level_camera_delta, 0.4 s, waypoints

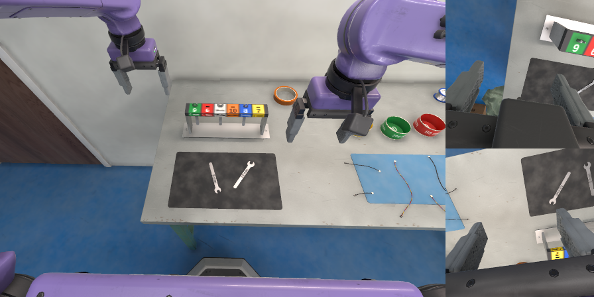R 189 339 259, 0 100 0, -100 0 2, 94. L -199 378 441, 0 100 0, 100 0 -2, 94. Camera 600, 0 83 55, 100 0 0

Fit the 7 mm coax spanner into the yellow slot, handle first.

R508500496500502500500 L511500504500502500500
